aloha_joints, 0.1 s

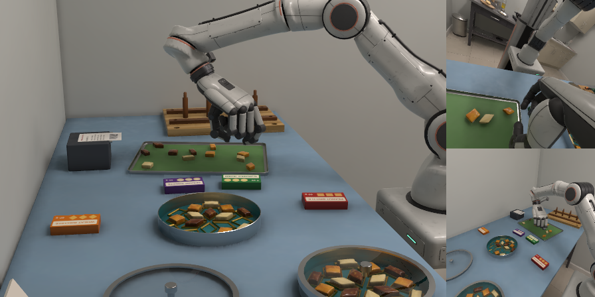R joints 27 39 68 -52 141 136, 519 -248 74, -4 -6 -100, -80 59 -1, 19, tips 24 38 155, 24 95 157, 9 62 106, -14 57 93, -31 56 84. Torso joints 377. Base. Camera 777 1225 526, -14 -94 -30, -99 15 0
[0.464, 0.681, 1.188, -0.908, 2.465, 2.382, 0.14, 0.024, 0.038, 0.155, 0.024, 0.095, 0.157, 0.009, 0.062, 0.106, -0.014, 0.057, 0.093, -0.031, 0.056, 0.084, 0.377, 0.000, 0.000, 0.000]

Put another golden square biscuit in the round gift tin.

[0.560, 0.704, 1.157, -0.918, 2.469, 2.350, 0.14, 0.024, 0.038, 0.155, 0.024, 0.095, 0.157, 0.009, 0.062, 0.106, -0.014, 0.058, 0.094, -0.030, 0.056, 0.084, 0.377, 0.000, 0.000, 0.000]
